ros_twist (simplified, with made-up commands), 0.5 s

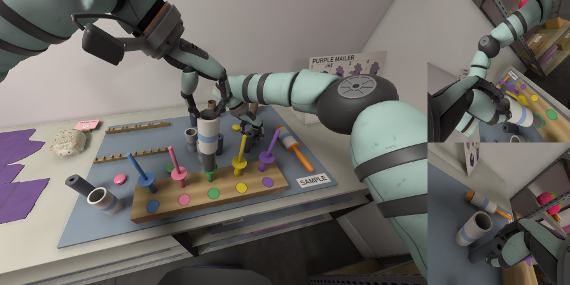R 580 -111 920, 0 0 -100, -27 -96 0, 30, tips 13 17 104, 18 60 105, 3 60 105. L 408 28 1147, 0 0 -100, -25 97 0, 26, tips 13 -20 104, 18 -59 105, 3 -59 105. Base. Head 3 36. Camera 184 5 1304, 68 4 -73, 4 -100 -1

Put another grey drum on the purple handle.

right_twist: {linear: {x: 0.000, y: 0.000, z: 0.000}, angular: {x: 0.00, y: 0.00, z: 0.00}}
right_gripper: {position: 0.015}
right_thumb: {thumb_x: 0.000, thumb_y: 0.000, thumb_z: 0.000}
right_index: {index_x: 0.000, index_y: 0.000, index_z: 0.000}
right_middle: {middle_x: 0.000, middle_y: 0.000, middle_z: 0.000}
left_twist: {linear: {x: 0.001, y: 0.001, z: -0.007}, angular: {x: 0.00, y: 0.00, z: 0.00}}
left_gripper: {position: 0.028}
left_thumb: {thumb_x: -0.002, thumb_y: 0.001, thumb_z: 0.000}
left_index: {index_x: 0.000, index_y: 0.000, index_z: 0.000}
left_middle: {middle_x: 0.000, middle_y: 0.000, middle_z: 0.000}
cmd_vel: {linear: {x: 0.000, y: 0.000}, angular: {z: 0.000}}
head: {pan: 0.00, tilt: 0.00}
